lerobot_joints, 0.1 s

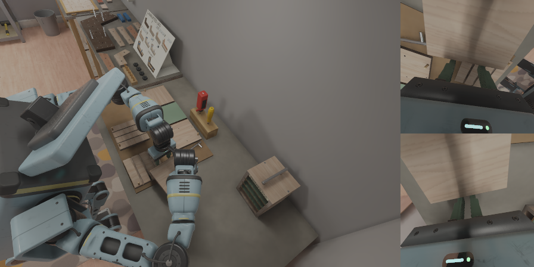R joints 130 52 -87 112 95 -97 -39, 488 -254 105, 1 -2 -100, 99 16 1, 14. L joints 133 -5 -89 80 98 -92 4, 464 -107 104, 0 2 -100, -99 -16 0, 51. Torso joints 297. Base. Camera 281 -550 944, 39 46 -79, 84 -53 11
{"right_j1.pos": 130.0, "right_j2.pos": 52.5, "right_j3.pos": -86.5, "right_j4.pos": 111.8, "right_j5.pos": 95.3, "right_j6.pos": -97.2, "right_j7.pos": -39.3, "right_grip.pos": 13, "left_j1.pos": 132.6, "left_j2.pos": -5.1, "left_j3.pos": -89.5, "left_j4.pos": 79.5, "left_j5.pos": 98.5, "left_j6.pos": -92.4, "left_j7.pos": 4.0, "left_grip.pos": 46, "t1.pos": 296.6, "forward.pos": 0.0, "left.pos": 0.0, "turn_left.pos": 0.0}

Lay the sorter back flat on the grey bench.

{"right_j1.pos": 129.9, "right_j2.pos": 52.2, "right_j3.pos": -86.2, "right_j4.pos": 112.0, "right_j5.pos": 96.2, "right_j6.pos": -96.5, "right_j7.pos": -39.0, "right_grip.pos": 13, "left_j1.pos": 132.7, "left_j2.pos": -5.6, "left_j3.pos": -89.1, "left_j4.pos": 79.2, "left_j5.pos": 98.2, "left_j6.pos": -91.4, "left_j7.pos": 4.4, "left_grip.pos": 46, "t1.pos": 296.7, "forward.pos": 0.0, "left.pos": -1.1, "turn_left.pos": 0.0}
